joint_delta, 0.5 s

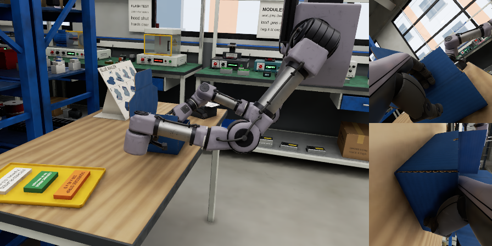R joints 8 -5 102 37 -67 -105, 567 -137 28, 73 1 -69, 4 100 6, 3, tips 13 38 123, 21 55 124, 5 57 125, -12 58 121, -32 64 109. L joints 27 16 71 99 -93 -81, 534 141 91, 4 -74 -67, -4 67 -74, 40, tips 15 -19 124, 23 -74 125, 5 -75 126, -13 -75 122, -34 -76 109. Torso joints 444. Base. Camera 215 1202 498, 19 -93 -30, -98 -21 4

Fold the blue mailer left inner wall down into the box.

R491505488512517480497t508539477i498480490m500487494r501495498l500500500 L457456580428571493502t500500500i501497501m500499500r500500500l500500500 T499 B500500500
